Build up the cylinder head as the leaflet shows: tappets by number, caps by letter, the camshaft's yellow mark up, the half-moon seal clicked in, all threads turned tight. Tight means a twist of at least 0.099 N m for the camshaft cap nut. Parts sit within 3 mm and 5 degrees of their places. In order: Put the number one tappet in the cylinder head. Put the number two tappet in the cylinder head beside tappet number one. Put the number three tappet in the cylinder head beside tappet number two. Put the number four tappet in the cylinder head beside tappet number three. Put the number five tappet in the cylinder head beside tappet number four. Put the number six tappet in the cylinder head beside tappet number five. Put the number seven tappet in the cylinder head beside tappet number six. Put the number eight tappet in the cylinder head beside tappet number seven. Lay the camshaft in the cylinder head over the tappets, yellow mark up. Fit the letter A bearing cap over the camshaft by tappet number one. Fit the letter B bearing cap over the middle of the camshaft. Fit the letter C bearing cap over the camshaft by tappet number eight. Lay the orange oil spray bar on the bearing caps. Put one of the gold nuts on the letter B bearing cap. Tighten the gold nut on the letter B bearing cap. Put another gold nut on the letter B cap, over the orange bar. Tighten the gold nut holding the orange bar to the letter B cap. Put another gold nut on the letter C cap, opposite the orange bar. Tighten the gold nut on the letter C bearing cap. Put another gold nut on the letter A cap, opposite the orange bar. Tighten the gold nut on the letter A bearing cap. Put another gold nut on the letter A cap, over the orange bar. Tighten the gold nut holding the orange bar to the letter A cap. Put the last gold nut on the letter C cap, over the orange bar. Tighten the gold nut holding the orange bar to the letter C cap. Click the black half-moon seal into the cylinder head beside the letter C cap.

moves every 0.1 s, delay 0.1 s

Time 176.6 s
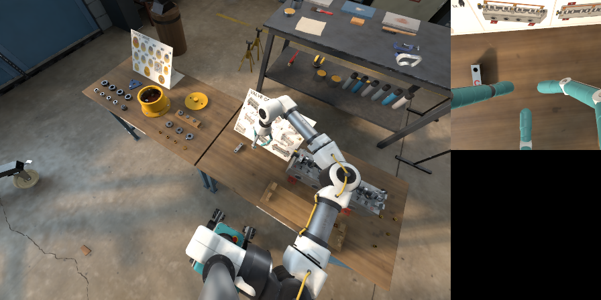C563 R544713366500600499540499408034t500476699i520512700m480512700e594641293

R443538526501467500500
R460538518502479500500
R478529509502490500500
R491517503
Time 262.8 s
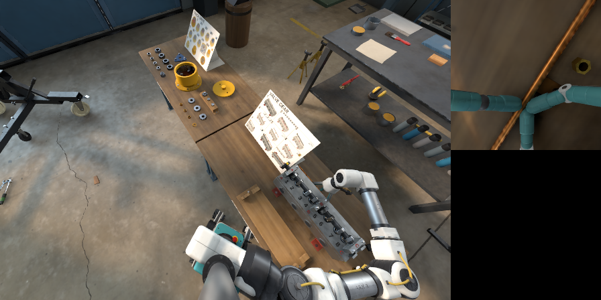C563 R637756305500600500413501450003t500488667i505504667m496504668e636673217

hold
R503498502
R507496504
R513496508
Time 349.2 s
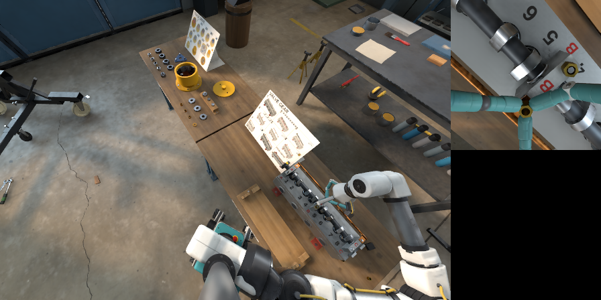C563 R618709285500600499433501574009t500489666i510505666m490505667e638653202

R498498500500530500500t500506497i492495495m510497495
hold
hold
hold
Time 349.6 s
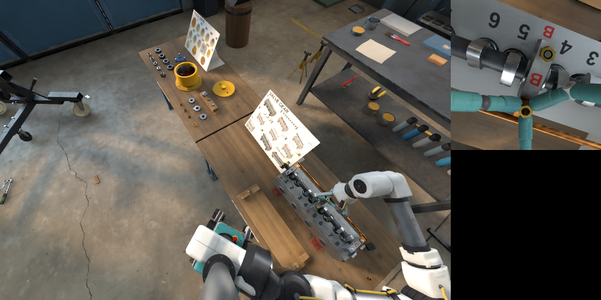C563 R617708285500600500463500593009t500489666i510505666m490505667e638652201

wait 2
R498497499500494500500t500505498i494496497m507498497
R498496499500486500500t500501499i498499499m502499499
R498496500500466500500t500499500i501500500m499500500
R498496500500447500500t500498500i502501500m499501500
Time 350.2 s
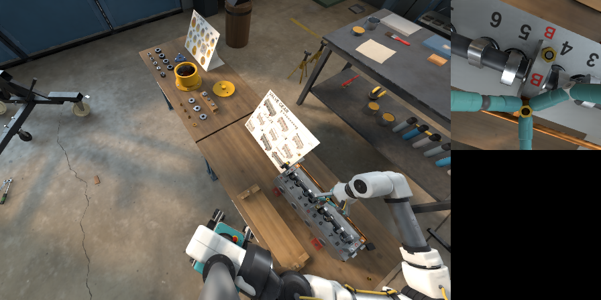C563 R617708285500600500458500591009t500489667i509505667m490505667e637652201

R498497500500432500500t500498500i502501500m499501500
R499498500500426500500t500498500i502501500m498502500
R499499499500424500500t500498500i502501500m497502500e499498498
R499499499500424500500t500498499m498501499
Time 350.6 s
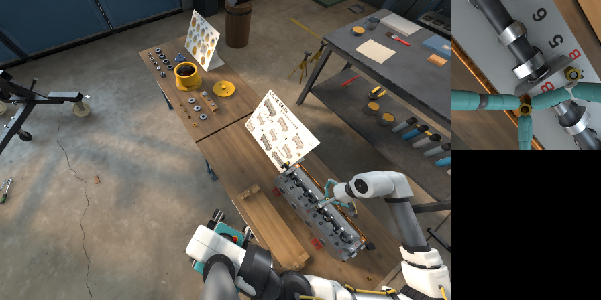C563 R617708285500600500412500547015t500486667i512506667m488506667e638653202

R498499499500424500500t500499500i502501500m499501500
R498499499500424500500t500499500
R498499500500424500500
R499499500500424500500
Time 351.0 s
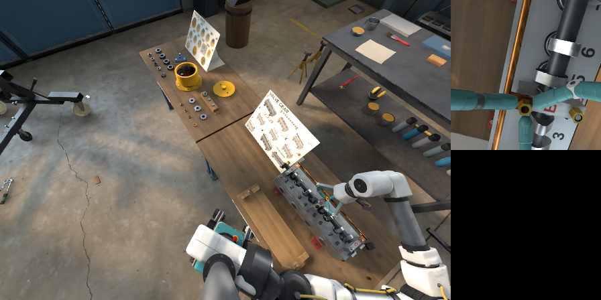C563 R618708286500600499407499464019t500484667i514508667m486508667e638653202

R499498500500424500500
R499499499500423500500
R499499500500423500500e500499495
R498499500500423501500
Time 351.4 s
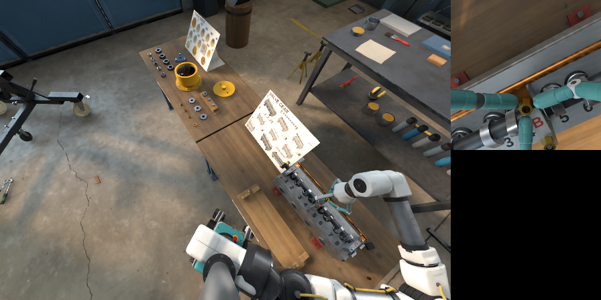C563 R618708286500600499466499406019t500484667i514508667m486508667e638654202

R498498500500424501500
R498498499500424501500
R499498499500424500500
R499499499500424500500
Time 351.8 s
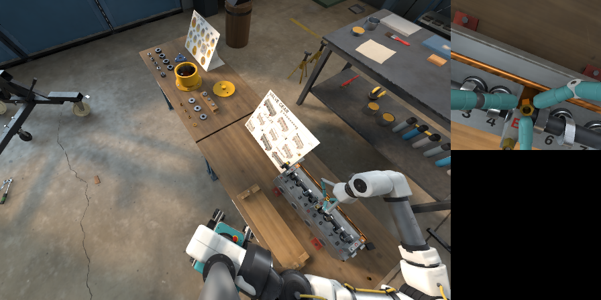C563 R618708285500600499549499413019t500484667i514508667m486508667e638653202

R499499500500424500500e500499495
R498499500500424501500
R498498500500424501500
R498499499500424501500
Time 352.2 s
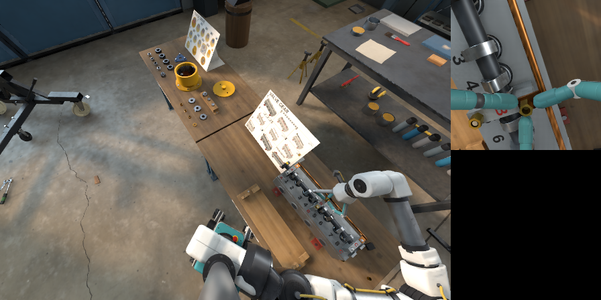C563 R618708285500600499598500479020t500484667i514508667m486508667e638653202

R499499500500423500500
R499499500500427500500
R499499500500447500500
R498498500
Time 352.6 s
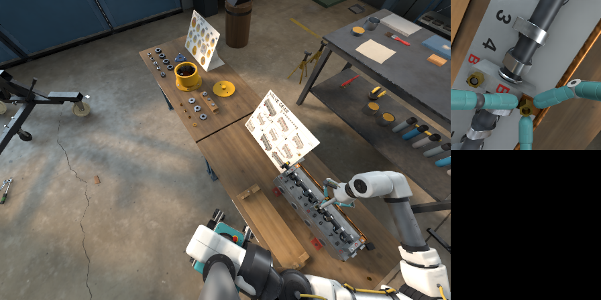C563 R618708285500600500586500551020t500484667i514508667m486508667e638654202

R498498500500489500500
hold
hold
hold
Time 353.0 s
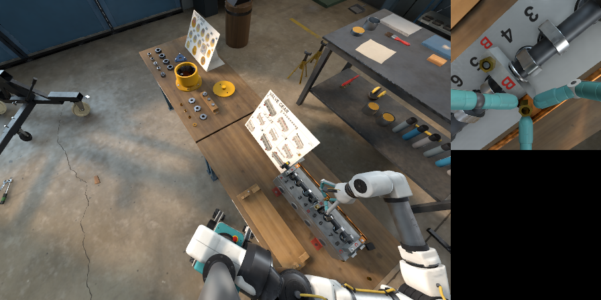C563 R618708285500600500562500578020t500484667i514508667m486508667e638654202

R499500499500506500500t500504500i496498500m504498500e499496497
R499502499500514500500
R499501499500534500500t500504500m504498500
R498501499500553500500t500504500i496498500m501500500
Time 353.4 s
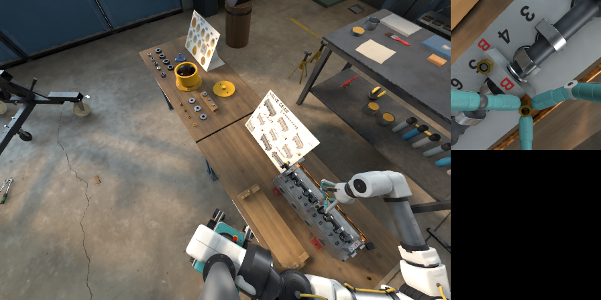C563 R618709286500600500568500573013t500487667i511506667m489507667e638654202

R498500500500568499500t500500501i499500500m501499500
R498500500500574499500t500502499i496498498m504497498
R499500500500576499500t500505496i493496495m508494495
R498499499500576500500t500507495i491495495m509493494
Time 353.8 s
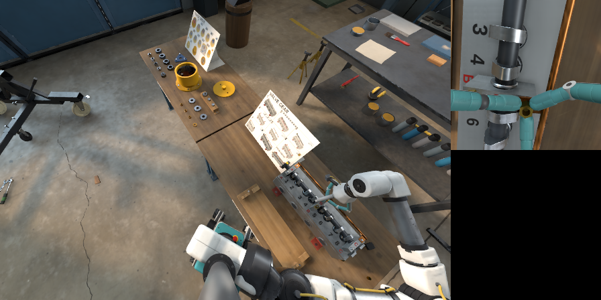C563 R618709286500600499600500509011t500488667i510505667m490507667e638654202

R498499499500576500500e500499495
R498499499500576499500m509495495
R498498500500576499500
R498498500500577499500
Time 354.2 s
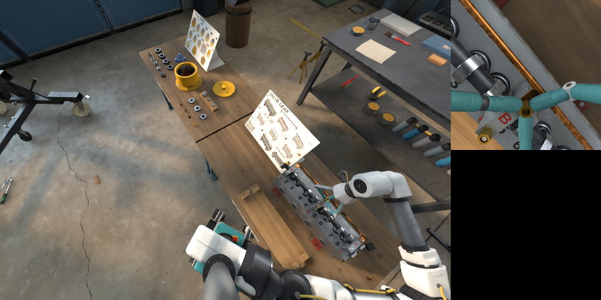C563 R618709285500600499579500439009t500489666i510506666m490505667e638653202

R498498500501577499500
R498499500500577499500e500498495
R498499500500576499500
R498499500500576499500
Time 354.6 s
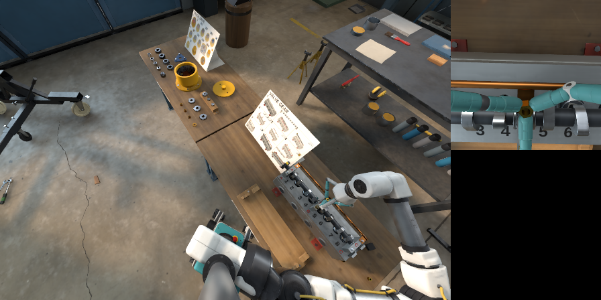C563 R618709285500600499495499400009t500489666i510506666m490505667e638653201

R498499500500576499500
R498499500500576499500
R498499500500576499500
R498499500500577499500e500498495
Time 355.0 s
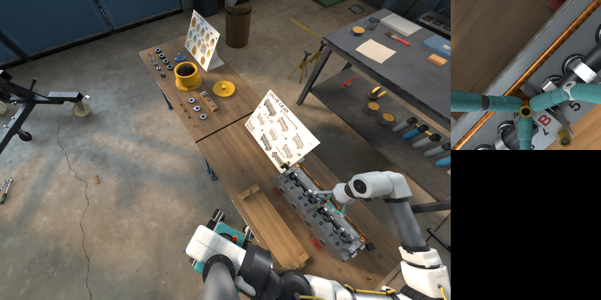C563 R618709285500600499421500438009t500489666i510506666m490505667e638653201

R498499500500577499500
R498498500500577499500m509497495
R498499500500576500500
R498499500500576500500
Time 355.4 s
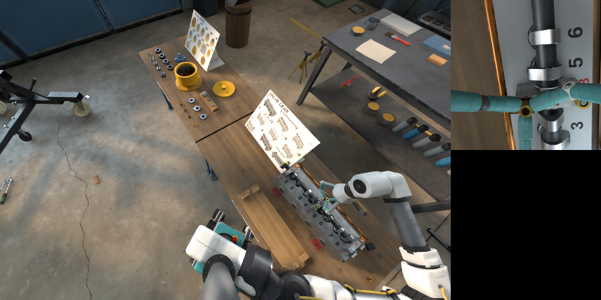C563 R618709285500600499400500509009t500489666i510505666m490505666e638652201

R498499500500576499500
R498499500500573499500
R498499500500553499500
hold
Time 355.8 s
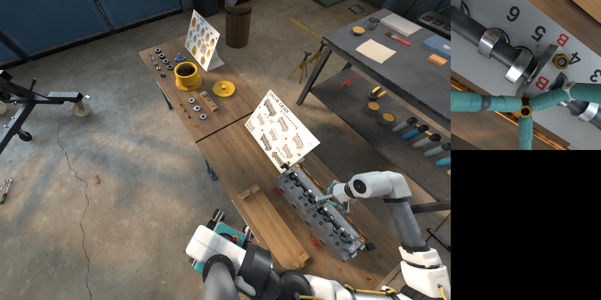C563 R617709285500600500448500586009t500489666i510505666m490505666e638653201

R498498499500511500500
hold
hold
hold
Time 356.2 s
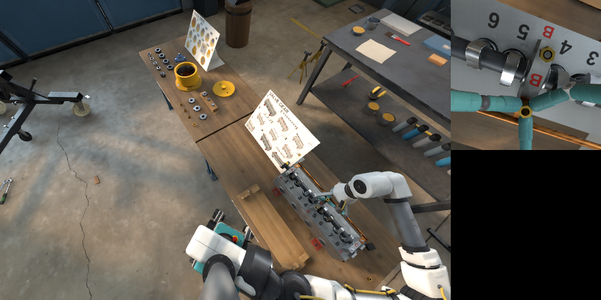C563 R617709285500600500463500593009t500489666i509505666m490505667e638653201

hold
R498497500500494500500t500504498i494496497m507498497
R498496500500486500500t500501499i498499499m502499499e499495498
R498496500500466500500t500499500i501500500m499500500e499495498
R498496500500447500500t500499500i502501500m499501500e500497496
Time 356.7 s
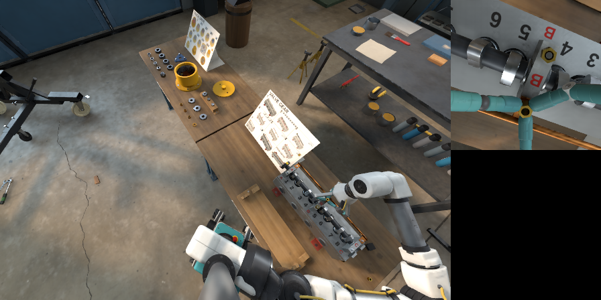C563 R617709285500600500458500591009t500489666i509505667m490505667e638653201

R498498499500432500500t500498500i502501500m498501500
R499498500500426500500t500498500i502501500m498502500
R499498500500424500500t500498500i502501500
R499498500500424500500
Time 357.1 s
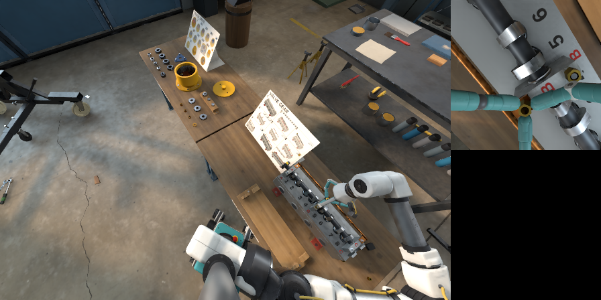C563 R617708285500600499412500547015t500486666i511507667m488506667e638652201

R498499499500424500500i502501500m499501500
R499499499500424500500t500499500
R498499499500424500500e499498497
R499498500500424500500t500499501i501501501
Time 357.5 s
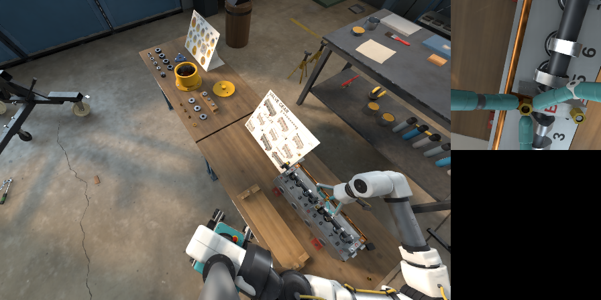C563 R618708285500600499407500464018t500485667i513508667m486508667e638653202

R498499500500424500500
R498500500500424500500
R499499500500423501500
R499498499500423501500
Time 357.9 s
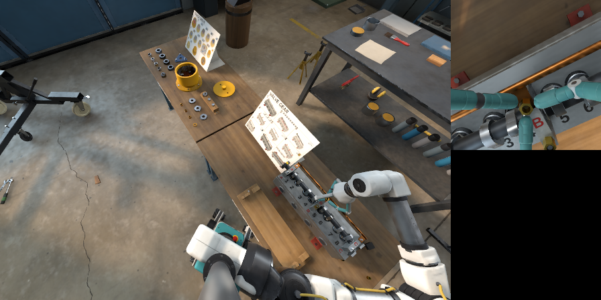C563 R618709286500600499466499406020t500484667i514508668m486508667e638654202

R499498499500423501500
R498499499500424500500e500499496
R498499500500424500500
R498499500500424500500
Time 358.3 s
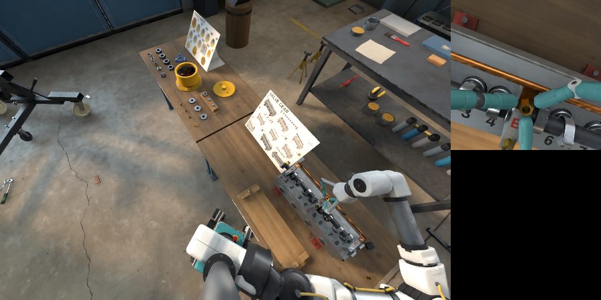C563 R618709286500600499549499413020t500484667i514508668m486508667e638654202

R499498500500424501500
R499498499500424501500
R499499499500424501500
R498499499500424500500e499498497
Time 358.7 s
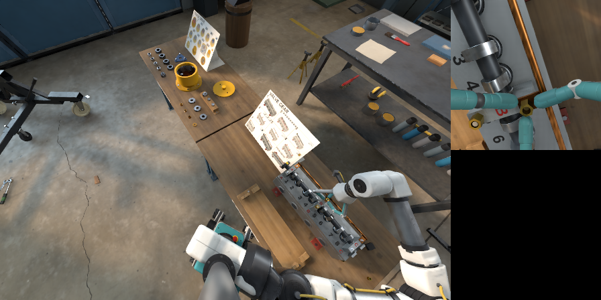C563 R618708285500600499595500469020t500484667i514508668m486508667e638654202

R498499500500423500500
R498498500500427500500
R498499500500447501500
R499499500
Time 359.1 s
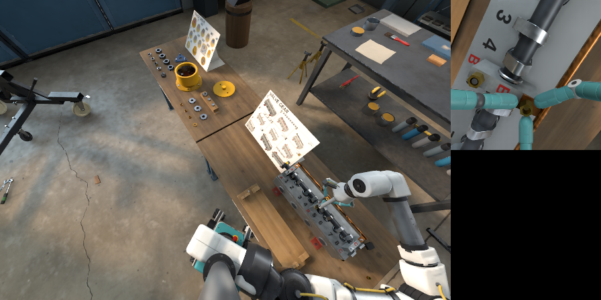C563 R618709286500600499580500560020t500484667i514508668m486508667e638654202

R499499500500489500500
hold
hold
hold
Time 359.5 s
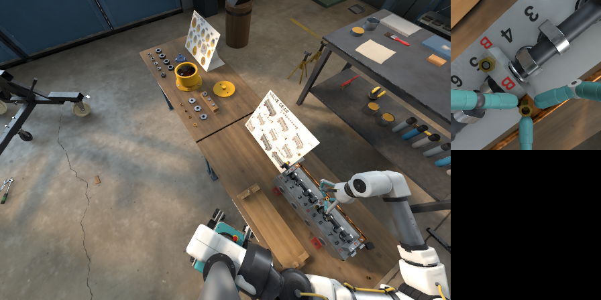C563 R618709286500600499562500578020t500484667i514508668m486508667e638654202

R498499499500506500500t500505500i496497500m504498500
R498500499500514500500
R498500499500534500500t500505500i496497500m504498500
R499500500500553500500t500505500i495498500m500500501
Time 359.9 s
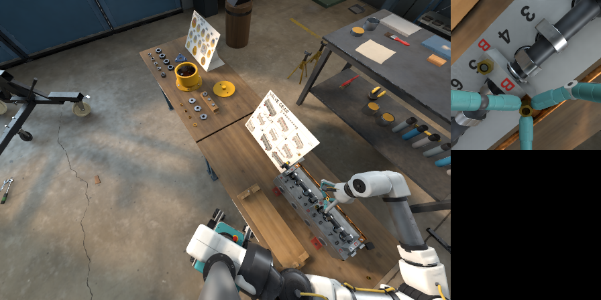C563 R618709286500600499568500573012t500488668i511506668m489507667e638654202

R499500500500568499500t500501499i499500499m500499499
R499500500500574499500t500503497i495498497m504496497e500498497
R499499500500576499500t500506496i492496495m508494495
R499499499501576500500t500508496i491495495m510494495
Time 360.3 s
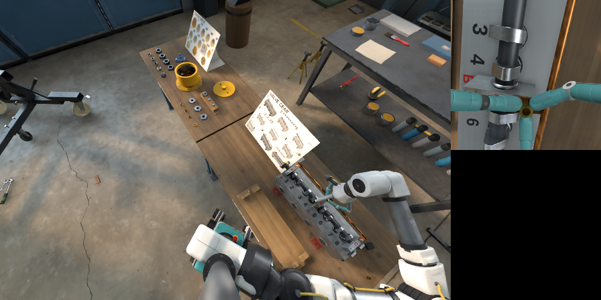C563 R618710286500600499598500520011t500489667i510506667m489507667e638655202

R498498499501576500500t500507496i491495495
R498498499500576499500
R498498499500577499500m509496495
R498498500500577499500e500498497
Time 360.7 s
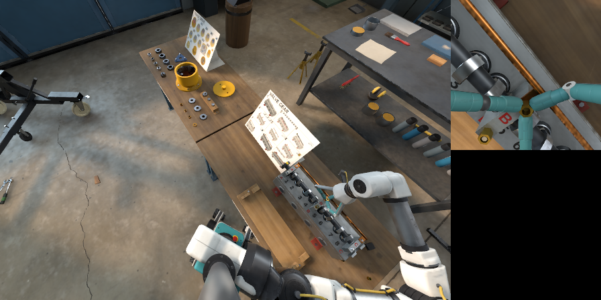C563 R618709285500600499572500431009t500490666i510506667m490505667e638654201

R498498499500577499500
R498498499500576500500
R498498499500576500500
R498498499501576499500
